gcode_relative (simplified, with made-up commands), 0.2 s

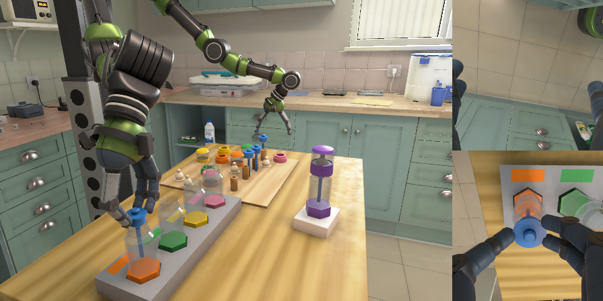R 491 -724 1016, -1 3 -100, 8 100 3, 27, tips 0 -22 145, 12 22 146, -12 22 146. L 601 220 895, 0 0 -100, -100 0 0, 126, tips 0 75 145, 12 -74 147, -12 -74 147. Base. Camera 748 -1087 1262, -26 91 -33, 96 26 -2

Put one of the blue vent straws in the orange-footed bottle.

T1 G91 G1 X0.5 Y0.1 Z-7.8 A0.0 B0.0 C0.0 S12.5
